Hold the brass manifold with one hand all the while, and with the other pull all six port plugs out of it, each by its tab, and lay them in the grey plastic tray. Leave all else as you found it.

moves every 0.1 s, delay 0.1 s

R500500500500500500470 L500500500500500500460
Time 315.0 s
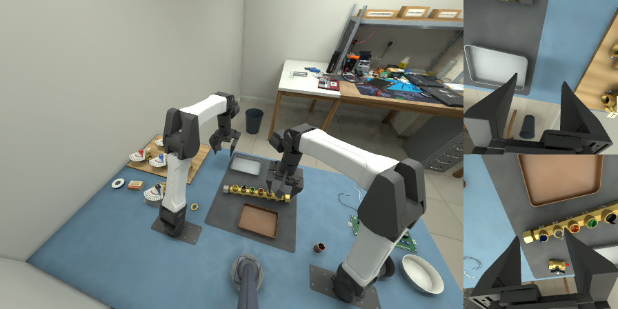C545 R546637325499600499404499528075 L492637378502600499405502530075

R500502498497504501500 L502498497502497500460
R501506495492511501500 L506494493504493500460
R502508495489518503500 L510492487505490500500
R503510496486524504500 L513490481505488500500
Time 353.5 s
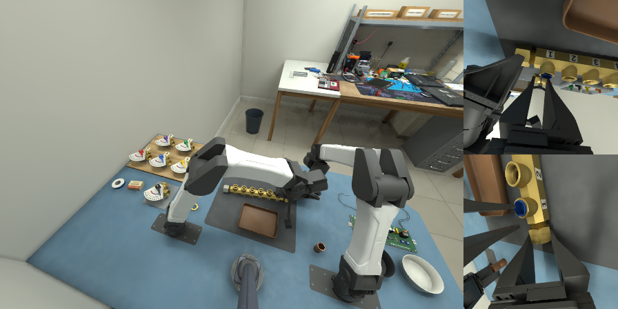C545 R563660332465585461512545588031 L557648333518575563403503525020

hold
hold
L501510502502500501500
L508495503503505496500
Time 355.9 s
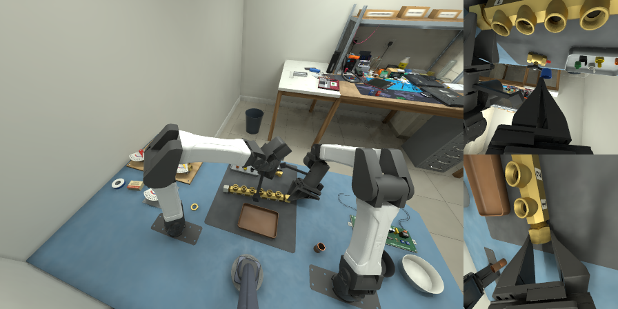C545 R563660332465585461512545588031 L540638354542572556418503557000

L462523550497501504500
L465523552498499503500
L467522555499498501500
L470524557500497500500
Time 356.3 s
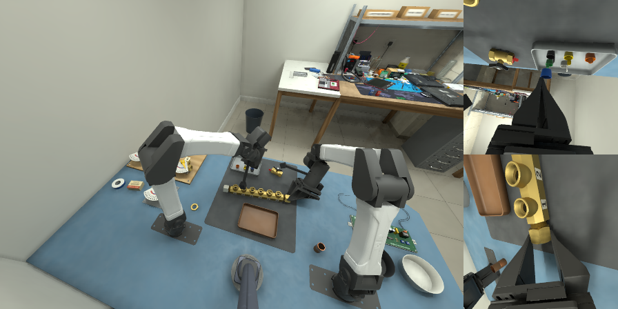C545 R563660332465585461512545588031 L526643373535574558414501550000

L472530557500495500500
L476536547499496501500
L482539534499497501500
L489537519498499501500
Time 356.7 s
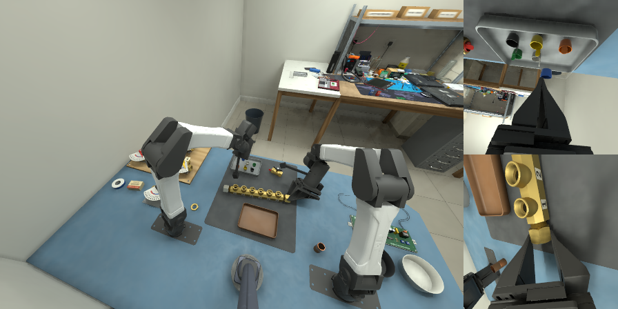C545 R563660332465585461512545588031 L517650388529574561410500543000

L494534507498501501500
L497528501498502501500
L499522499498502501500
hold
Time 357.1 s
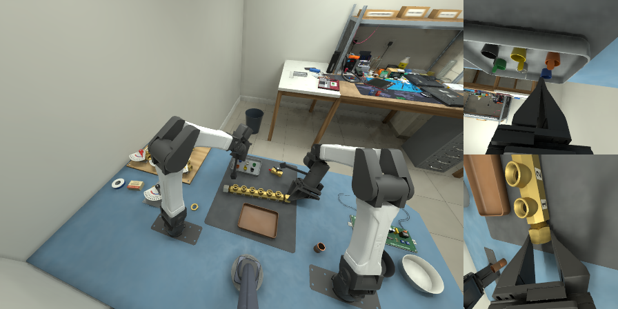C545 R563660332465585461512545588031 L516656388528575560410499543000

hold
hold
hold
R521534505503498485500 L497499497498501501520
R518534502501499486500 L495486495
